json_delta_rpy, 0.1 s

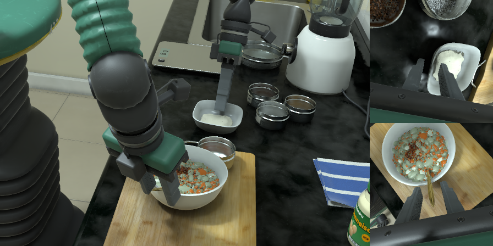R 484 -314 91, 19 38 -91, 90 -44 0, 36. L 565 101 31, -5 -40 -92, -9 -91 40, 29. Camera 549 -969 615, -5 86 -52, 99 11 9

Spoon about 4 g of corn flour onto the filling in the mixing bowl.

{"right": {"position": {"x": 0.4, "y": 0.0, "z": 0.0}, "grip": 0.00}, "left": {"position": {"x": -0.6, "y": 0.5, "z": 0.0}, "rotation": {"roll": 0.1, "pitch": -0.2, "yaw": 0.0}, "grip": 0.00}}
